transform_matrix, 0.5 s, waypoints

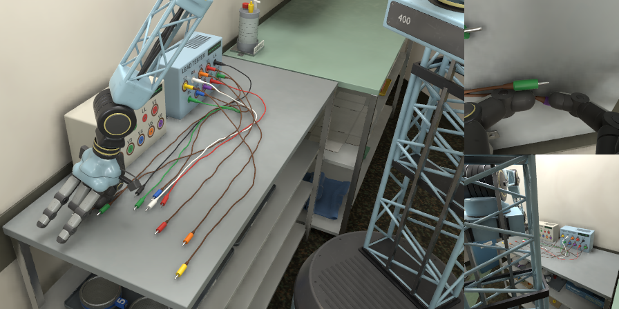R 895 -225 8, 26 -11 -96, 84 51 17, 16, tips 0 -20 157, 30 125 157, 0 19 160, -30 124 157. Base. Camera 1052 678 790, -42 -70 -57, -87 49 4
matrix: -0.469 0.844 0.259 0.895 0.853 0.509 -0.114 -0.225 -0.228 0.167 -0.959 0.008; gripper: 0.016; thumb: 0.000 -0.020 0.157; index: 0.030 0.125 0.157; middle: 0.000 0.019 0.160; ring: -0.030 0.124 0.157
base: 0.000 0.000 0.000

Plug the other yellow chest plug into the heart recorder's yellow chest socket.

matrix: -0.469 0.844 0.262 0.920 0.853 0.509 -0.113 -0.240 -0.228 0.171 -0.958 0.006; gripper: 0.017; thumb: 0.000 -0.022 0.158; ring: -0.030 0.125 0.157
base: 0.001 0.000 0.000
